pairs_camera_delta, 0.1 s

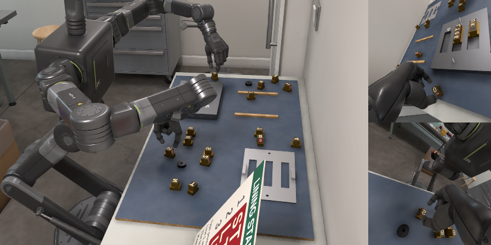R -47 59 1235, 4 83 55, -87 -25 43, 17, tips 15 24 124, 16 70 125, 6 43 74, -10 40 66, -21 39 59. L 122 -223 1653, 5 83 55, -50 -46 74, 17, tips 15 -25 124, 16 -69 125, 6 -44 74, -10 -40 66, -21 -39 60. Base. Camera 1670, -5 -83 -55

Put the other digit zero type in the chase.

R: position x=+0 y=+0 z=+0 rotation rx=-0.1 ry=+0.0 rz=+0.0 thumb thumb_x=+0 thumb_y=+0 thumb_z=+0 index index_x=+0 index_y=-1 index_z=+0 middle middle_x=+0 middle_y=+0 middle_z=+0 ring ring_x=+0 ring_y=+0 ring_z=+0 little little_x=-1 little_y=+0 little_z=+0 | L: position x=+3 y=+14 z=+9 rotation rx=+0.2 ry=+0.9 rz=+0.4 grip=-1 thumb thumb_x=+0 thumb_y=+0 thumb_z=+0 index index_x=+0 index_y=+0 index_z=+0 middle middle_x=+0 middle_y=+0 middle_z=+0 ring ring_x=+0 ring_y=+0 ring_z=+0 little little_x=+0 little_y=+0 little_z=+0 | base forward=+0 left=+0 turn_left=+0.0
